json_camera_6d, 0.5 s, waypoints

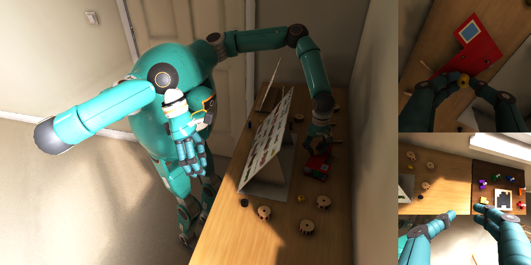R 2 85 708, 36 89 28, -29 39 -87, 31, tips 0 -25 145, 12 24 146, -12 24 147. L 479 73 1159, 13 77 63, -98 21 -5, 13, tips 0 15 144, 12 -15 145, -12 -15 146. Base. Camera 907, -11 -77 -62
{"right": {"position": [0.002, 0.085, 0.708], "rotation": [0.887, -0.235, -0.399, -0.289, 0.392, -0.874], "gripper": 0.031, "thumb": [0.000, -0.025, 0.145], "index": [0.012, 0.024, 0.146], "middle": [-0.012, 0.024, 0.147]}, "left": {"position": [0.479, 0.073, 1.159], "rotation": [0.170, 0.605, -0.778, -0.977, 0.207, -0.053], "gripper": 0.013, "thumb": [0.000, 0.015, 0.144], "index": [0.012, -0.015, 0.145], "middle": [-0.012, -0.015, 0.146]}, "base": [0.000, 0.000, 0.000]}

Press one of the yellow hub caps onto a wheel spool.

{"right": {"position": [0.003, 0.084, 0.709], "rotation": [0.887, -0.235, -0.398, -0.289, 0.392, -0.873], "gripper": 0.031, "thumb": [0.000, -0.025, 0.145], "index": [0.012, 0.023, 0.146], "middle": [-0.012, 0.024, 0.146]}, "left": {"position": [0.479, 0.074, 1.160], "rotation": [0.169, 0.605, -0.778, -0.977, 0.206, -0.052], "gripper": 0.025, "thumb": [0.000, 0.022, 0.145], "index": [0.012, -0.021, 0.146], "middle": [-0.012, -0.021, 0.147]}, "base": [0.000, 0.000, 0.000]}
